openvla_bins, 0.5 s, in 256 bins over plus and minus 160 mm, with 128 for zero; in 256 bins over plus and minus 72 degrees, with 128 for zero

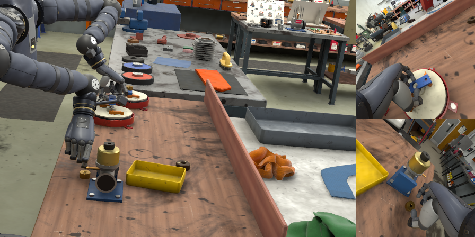R -254 129 1531, -11 95 29, 8 30 -95, 20, tips 17 22 107, 17 72 108, 6 43 74, -10 40 66, -21 39 59. L -237 -59 2014, -9 99 13, -99 -7 -15, 12, tips 17 -28 107, 17 -65 109, 6 -45 63, -10 -43 56, -22 -42 51. Camera 635, 11 -95 -29

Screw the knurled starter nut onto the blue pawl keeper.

127 136 130 128 128 128 54 128 128 128 128 128 128 128 128 128 128 128 128 128 128 128 128 129 128 128 128 128 0 128 128 128 128 128 128 128 128 128 128 128 128 128 128 128
